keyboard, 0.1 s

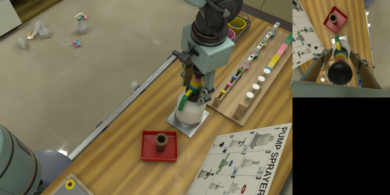R 150 647 463, 1 100 0, -45 0 89, 80. Base. Camera 1597, -2 83 56, 100 2 0

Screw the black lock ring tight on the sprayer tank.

> r2
